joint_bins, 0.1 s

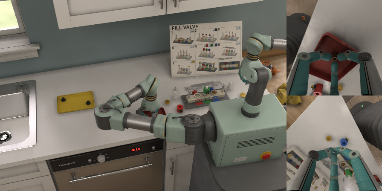R joints 108 44 -96 116 -111 110 99, 431 -195 137, 0 0 -100, -45 89 0, 3, tips 0 -9 146, 9 5 146, -8 4 146. L joints 79 68 -82 128 -130 111 91, 369 323 15, -1 0 -100, 39 92 0, 17, tips 0 16 132, 14 -8 132, -14 -8 132. Torso joints 370. Base. Camera -803 542 1312, 72 -11 -69, -17 -99 -2

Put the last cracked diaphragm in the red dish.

128 128 128 128 128 128 128 0 128 128 128 128 128 128 128 128 128 136 121 131 128 131 138 131 33 128 128 128 128 128 128 128 128 128 128 128 128 128
